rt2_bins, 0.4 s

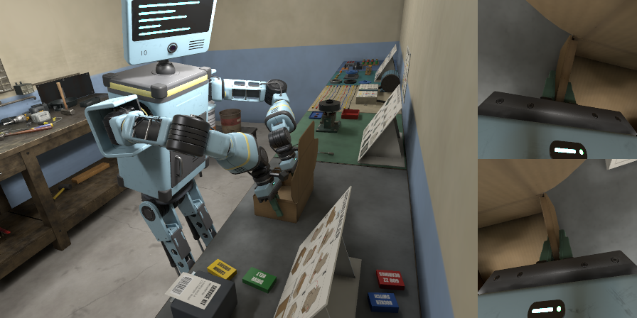R 481 -99 915, 39 -1 -92, -2 -100 0, 9. L 490 131 901, 38 0 -93, -1 -100 0, 9. Base. Camera 780 -952 1548, -41 81 -42, 90 42 -9

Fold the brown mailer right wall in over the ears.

0 128 129 120 128 127 129 237 129 128 127 129 128 129 236 128 128 128
